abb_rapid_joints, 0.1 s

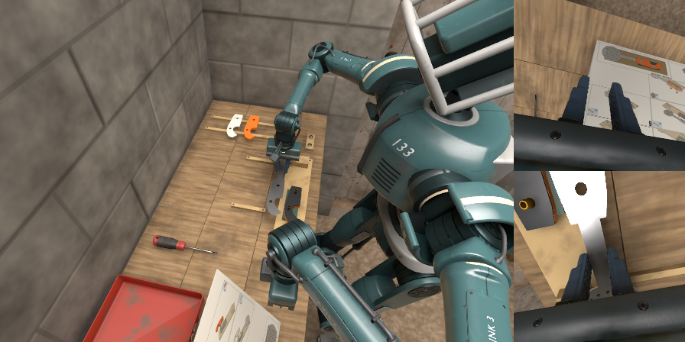R joints 67 63 -95 127 -114 76 -12, 325 -234 64, 0 1 -100, 98 -18 0, 22. L joints 118 68 -114 128 99 -85 49, 351 270 241, 1 0 -100, 15 99 0, 26. Torso joints 439. Base. Camera 399 502 878, 1 -66 -75, -100 -3 1
T_ROB_R: MoveAbsJ [67.1,62.8,-95.0,126.8,-113.9,76.2,-12.4], vmax, fine, tool0;
T_ROB_R: g_MoveTo 21.6;
T_ROB_L: MoveAbsJ [118.4,68.4,-114.4,128.2,98.7,-85.2,48.7], vmax, fine, tool0;
T_ROB_L: g_MoveTo 25.9;
Set_torso [438.6];
Set_base [0.0,0.0,0.0];

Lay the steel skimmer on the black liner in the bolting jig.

T_ROB_R: MoveAbsJ [65.6,64.2,-95.7,131.7,-116.5,76.9,-8.6], vmax, fine, tool0;
T_ROB_R: g_MoveTo 9.7;
T_ROB_L: MoveAbsJ [118.4,68.4,-114.5,128.2,98.6,-85.2,48.7], vmax, fine, tool0;
